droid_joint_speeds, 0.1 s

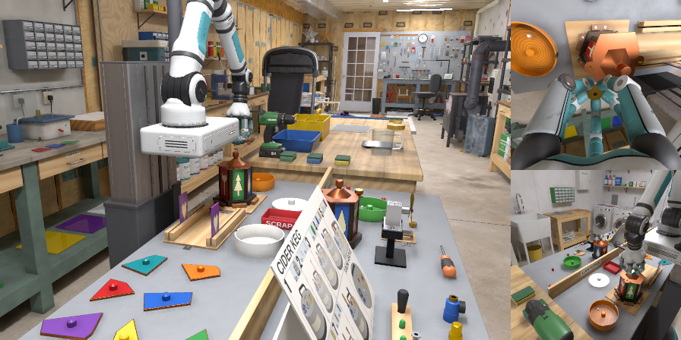R joints -85 18 124 -2 50 -128, 100 369 238, 1 -22 -98, -83 -54 12, 19, tips 0 -19 146, 16 -6 146, 10 13 146, -10 14 146, -18 -7 146. Torso joints 791. Base. Camera 661 -1177 554, -29 92 -26, 95 30 1

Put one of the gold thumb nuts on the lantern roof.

[-0.04, 0.06, -0.01, 0.01, -0.06, 0.03, 0.97, 0.000, 0.000, 0.000, 0.000, 0.000, 0.000, 0.000, 0.000, 0.000, 0.000, 0.000, 0.000, 0.000, 0.000, 0.000, 0.000, 0.000, 0.000, 0.00]
